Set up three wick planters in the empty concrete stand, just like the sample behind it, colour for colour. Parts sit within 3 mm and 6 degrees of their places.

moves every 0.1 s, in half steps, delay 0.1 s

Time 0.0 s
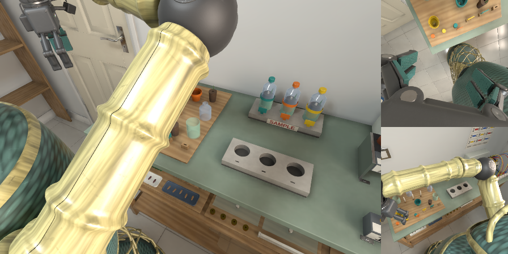C545 R401570399499600500538500408112e500526333

hold
B500500504
B500500514
B500500529
R497500500 B500500543
B500500554
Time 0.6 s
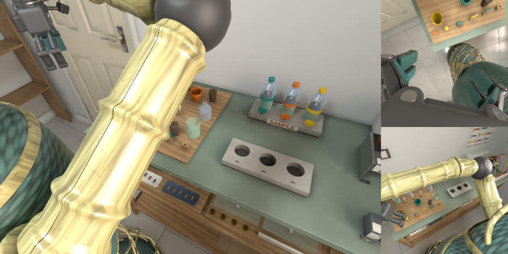C545 R394570399499600500543500410112e498526338

R497500500 B500500564
B500500571
B500500574
B500500575
B500500572
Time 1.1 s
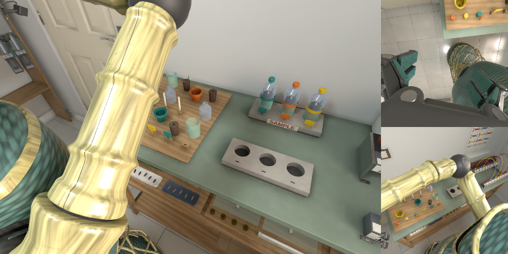C545 R366570395499600500564500424112e484526361

B500500567
B500500558
B500500548
B500500535
B500500520
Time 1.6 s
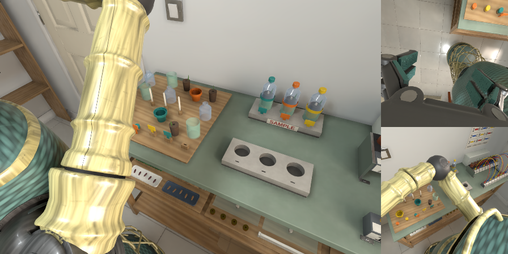C545 R344570387500600500580500439112e465526380

R503500500
hold
hold
hold
R509504501e509492494
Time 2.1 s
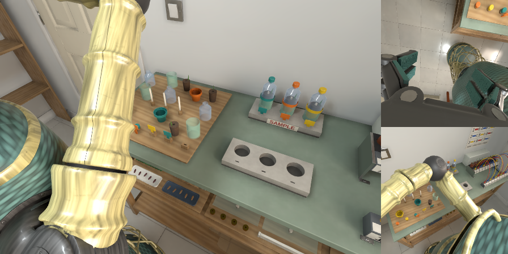C545 R342570385499600500581500441112e462526382

R522508501e523480485
R542516503500502500500e544460470
R561522504500506500495e561464467
R579528507500518500500e576484473
R587534509500530500492
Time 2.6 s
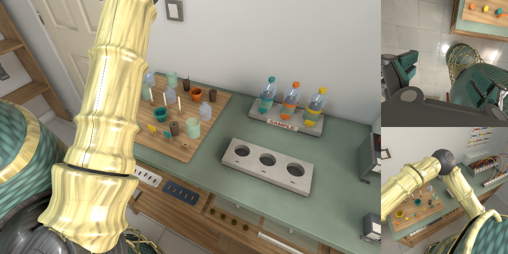C545 R353574386500600500579500438107e470520377

R589534510500536500500
R587534509500536500495
R587536509500536500500
R589536510498538499496
R590534508498538499500
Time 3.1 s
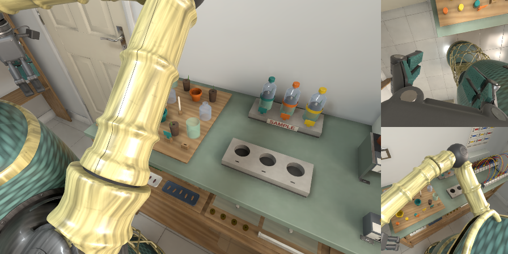C545 R376584389499600500554501416095e493520370

R590534508500536500496
R589534510501536498500
R589534510501536498496
R587534509498536499500
R589536507498536499496
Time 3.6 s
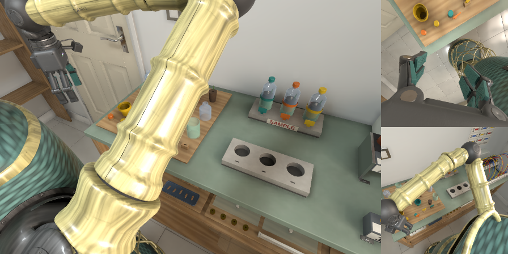C545 R398593391499600500525501403084e513521359

R589536510501538498500
R587536509501538498500
R587534509500536500500
R587534509500536500500
R589534510500536497500
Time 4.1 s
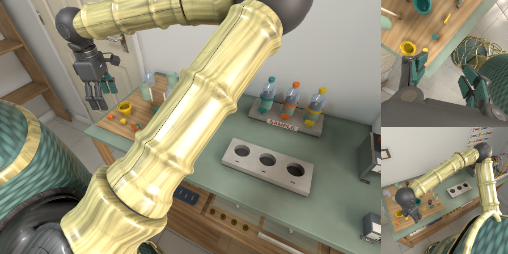C545 R424604393499600500488500401080e531525346

R589536507500536497500
R587536509501536498500
R587536509500534500500
R579532507500526500500
R567530506501514498500
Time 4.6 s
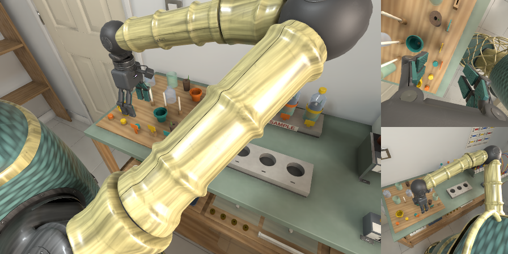C545 R448614395499600500456499410080e545529332

R545522505
R528512503
R512506501
hold
hold
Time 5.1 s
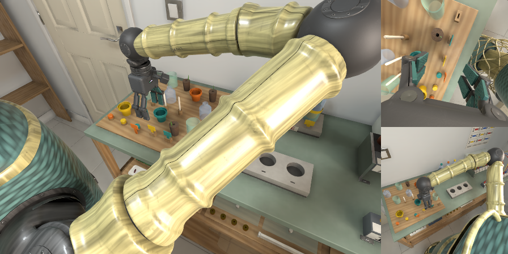C545 R458618396500600500453500412080e551533326

hold
hold
hold
hold
hold
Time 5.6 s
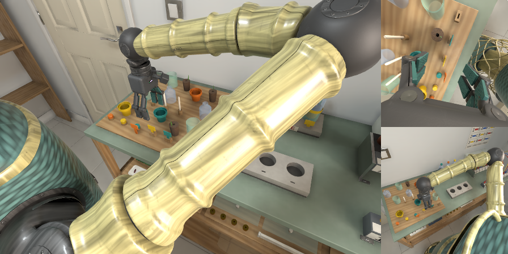C545 R457618396500600500453500412080e551533326

R498506499
R498516499500502500481
R498530499
R497542498500500500460e503522517
R497548498500500500466e504526518
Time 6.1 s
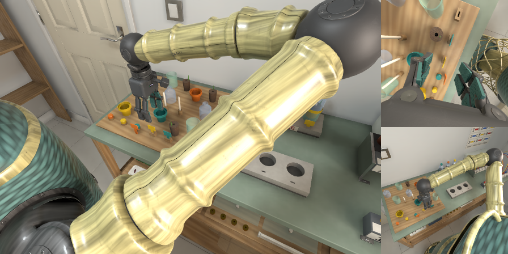C545 R457623396500600500452500412052e551534327

R498546499500502500500
R497534498
R497520498
hold
R500502500
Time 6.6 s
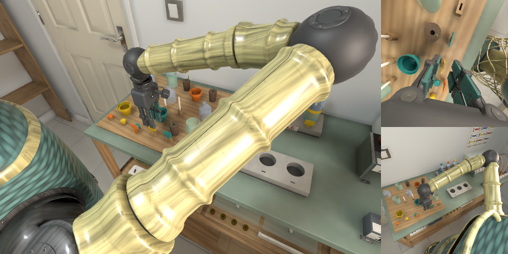C545 R457632395500600500452500412028e552539331

R500500500
hold
hold
hold
hold
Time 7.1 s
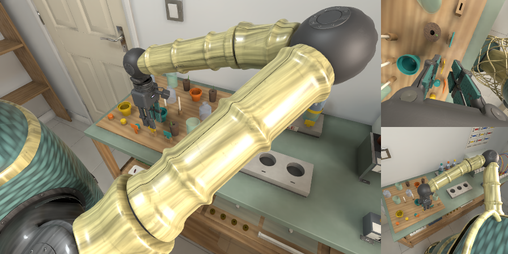C545 R457632395500600500452500412028e552539331

hold
R500508500
R500520500498498499500
R500532500
R500538500500498500500
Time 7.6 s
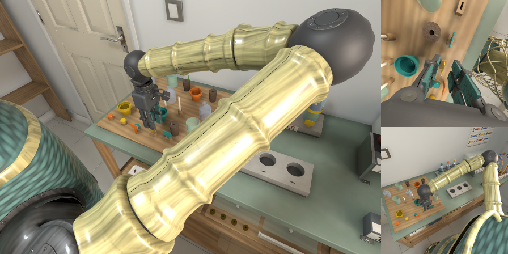C545 R457635395500600499452500412028e552540332

R500532500
R500520500
hold
R500502500
R500500500500500500472
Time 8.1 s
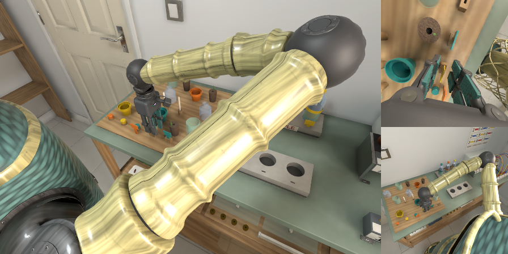C545 R457641395500600499453500412028e552543334

hold
hold
hold
hold
hold
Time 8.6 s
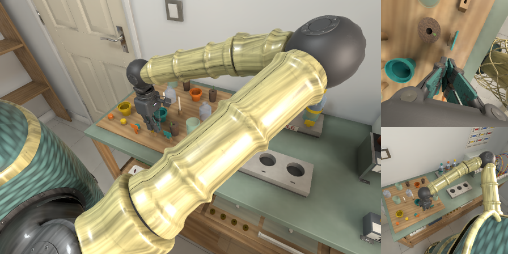C545 R457641395500600499453500412002e552543334

hold
hold
R500490500
R500480500
R501464498
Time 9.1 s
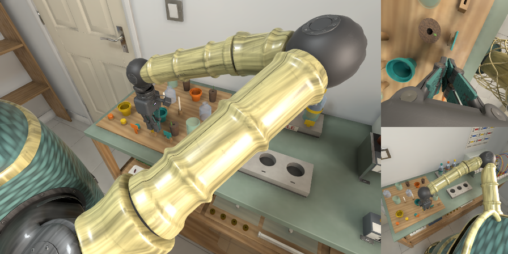C545 R457640395500600500453500412002e552543334

R505454496
R520442490e514480461
R537440480e525484441
R563450467e538492416
R581466455e546504398
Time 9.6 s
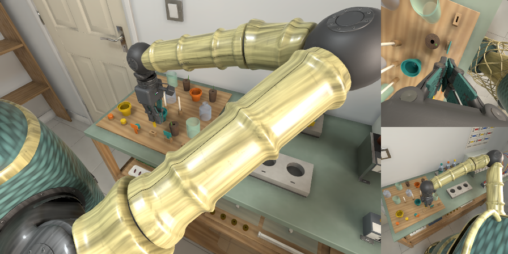C545 R461627393500600500453500412002e555538325

R592484450501500498500e550516388
R596500448502500497500e548526389
R598508449502500497500e544532387
R596508448502500497500e538534385
R596508448503500495500e533536381
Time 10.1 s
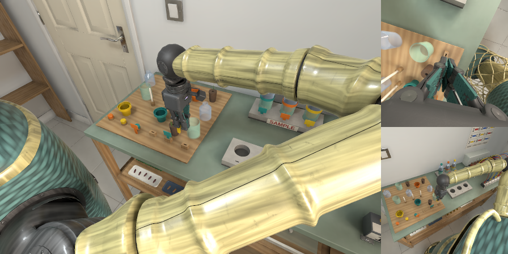C545 R488624379501600502453502412002e568543295

R596508448503500495500e528544382
R598508449503502495500
R598508449502502497500
R596508448505500496500
R596508448
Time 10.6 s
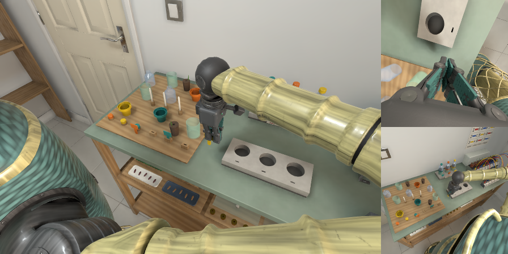C545 R514626365503600506453507412002e574555262

R596508448503500495500
R598508449503500495500
R598508449503500495500
R598508449503500495500
R596508448
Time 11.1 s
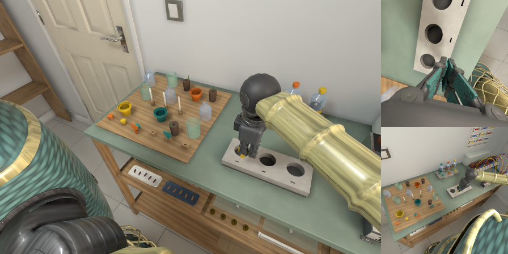C545 R537628352505599511453512412002e572569232

R596508448502500497500
R596508448502502497500
R595508450502502497500
R582512458
R566514466
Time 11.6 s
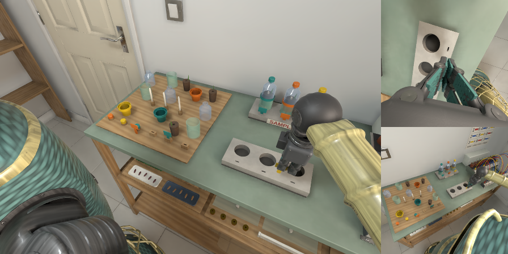C545 R565630337507599514453515413002e565584211

R545512478
R527510487
hold
hold
hold
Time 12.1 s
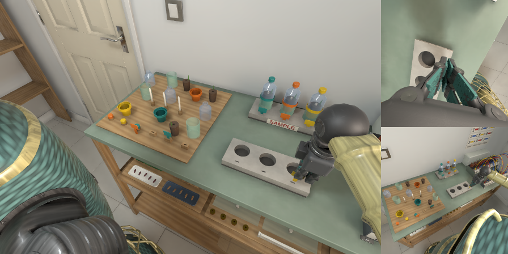C545 R574633332507599514453516413002e562588205

hold
hold
R499498502
hold
hold
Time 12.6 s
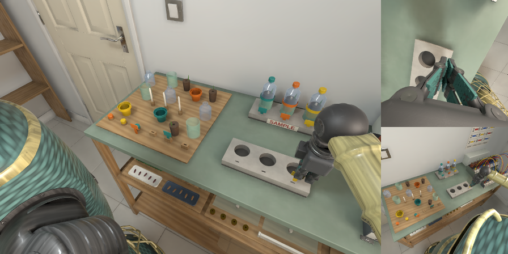C545 R574633332508599514453516413002e562588205

hold
hold
hold
hold
R498506503
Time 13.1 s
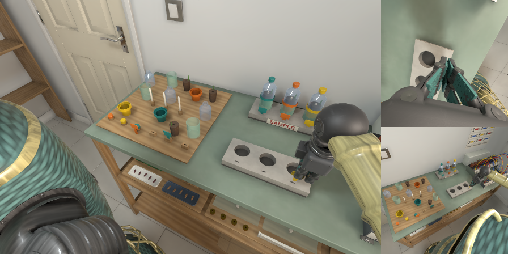C545 R574633332508599514453516413002e562588205

R498512503
R498514503
R497512500
R497508500
R497504500
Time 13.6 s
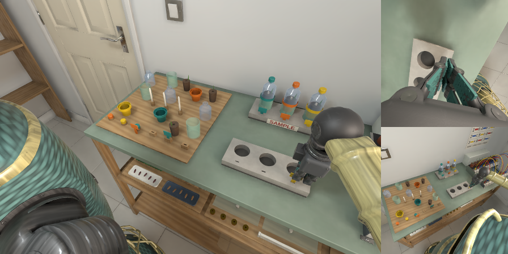C545 R573636333508599513453515413002e563588206

R498502499
R498502499
R498502499497500500500
R500502500493500503500
R500504503488500506500
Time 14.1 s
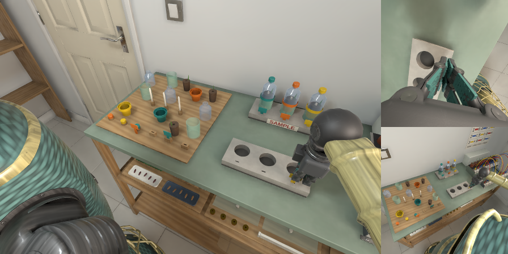C545 R573636333508599513453515413002e562589205

R503508507487500508500
R503512507485500507500
R501516506485500507500
R501514506489498505500
R499514504495498504500
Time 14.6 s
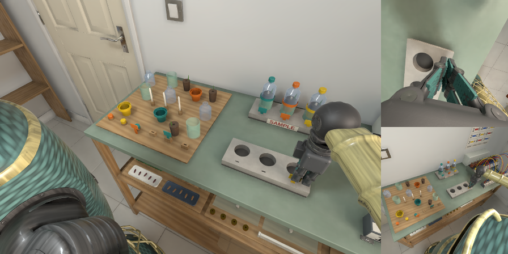C545 R574639334501600502452502412002e566583213

R499510502e503504507
Re500506503
R497502500
hold
hold
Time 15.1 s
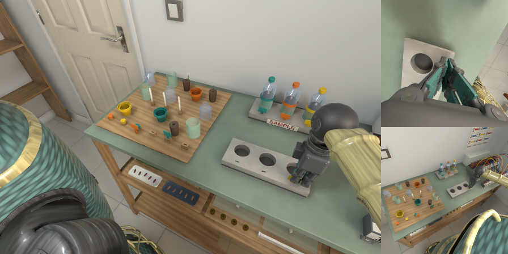C545 R574641334500600500453501412002e567583214

R499500502500500500510
R499500502500500500506
hold
hold
hold
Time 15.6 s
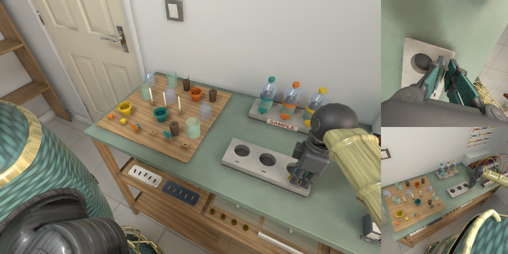C545 R574642335500600500453500412012e567583215

hold
R498494499
R498484499
R496466502
R492448504
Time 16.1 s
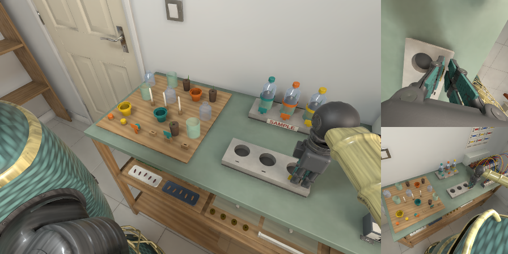C545 R574639334500600501453501412012e567583214

R477446511
R459456520
R436474531
R415488540e516474543
R401496545499500502503e518470557
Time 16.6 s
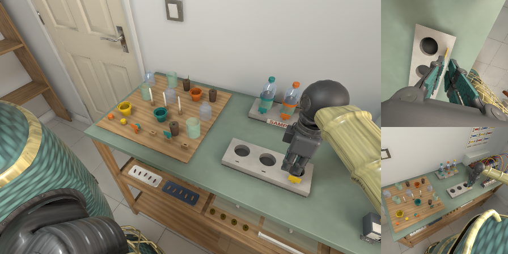C545 R564629340501600500453501412012e568578218

R397498547e518464564
R399498548500500500505e517460569
R399498548e515458575
R396498549502498501500e512456583
R396498549e510456586
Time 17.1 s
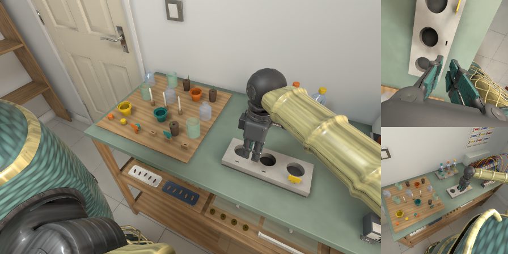C545 R540628351501600500453500412018e573568236

R399498548500498503505e507454593
R397500547e502456600
R396498549e499456605
R397498547502498501500e492456607
R399498548502498501505e486456613
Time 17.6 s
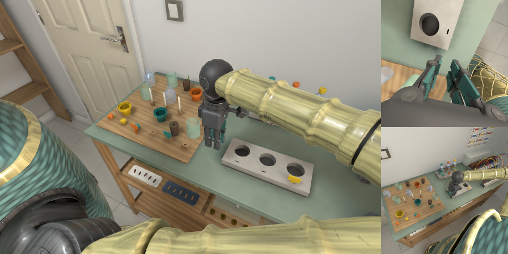C545 R510628365501600499454500411023e574556262

R398498550e480460616
R398498550e475462617
R397500547502498501500e468464617
R397500547e460468617
R398502550500498503500
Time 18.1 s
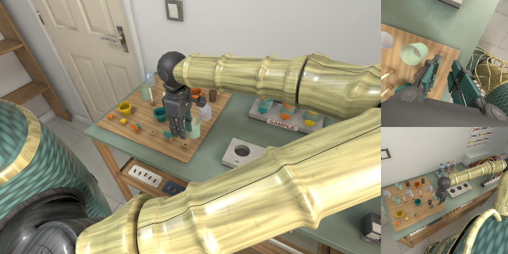C545 R485627376501600500455500411028e568544294

R398506550
R399510548
R399512548
R399512548502498501500e436492609
R407512544e439498599
